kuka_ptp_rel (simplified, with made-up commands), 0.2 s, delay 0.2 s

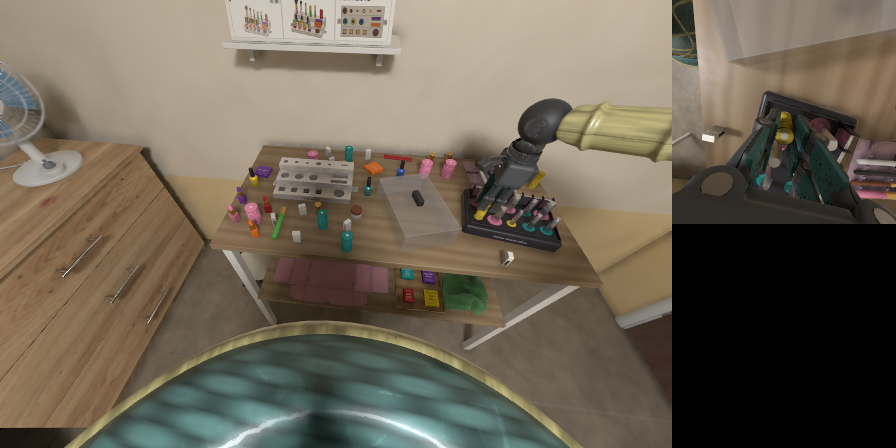R joints 128 56 47 114 -75 -73 -36, 669 -319 103, 0 1 -100, 99 -12 0, 20. Torso joints 519. Camera 126 13 582, 63 11 -77, 18 -98 0

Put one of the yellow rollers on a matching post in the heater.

GRIP(53.8)
